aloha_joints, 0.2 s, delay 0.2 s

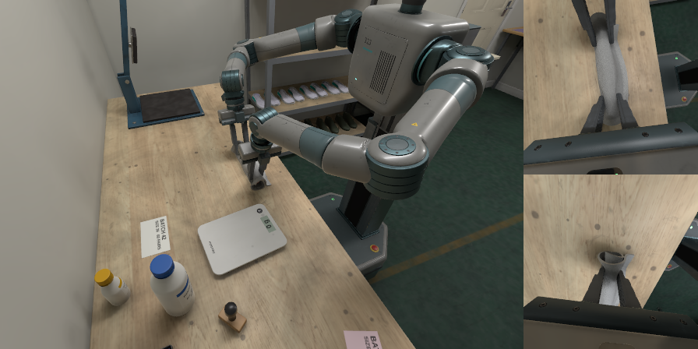R joints 69 37 -78 106 -100 79 -24, 578 -107 33, 0 28 -96, -100 1 0, 29. L joints 83 29 -97 102 -94 66 -18, 580 39 32, -1 -28 -96, -100 1 0, 28. Torso joints 776. Base. Camera 832 652 644, -30 -67 -68, -92 40 2
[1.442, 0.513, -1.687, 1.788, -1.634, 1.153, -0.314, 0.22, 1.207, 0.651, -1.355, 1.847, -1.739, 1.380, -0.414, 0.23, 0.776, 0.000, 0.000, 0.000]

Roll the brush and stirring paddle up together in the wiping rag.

[1.441, 0.511, -1.687, 1.782, -1.632, 1.153, -0.318, 0.18, 1.207, 0.650, -1.355, 1.842, -1.738, 1.379, -0.418, 0.19, 0.776, 0.000, 0.000, 0.000]
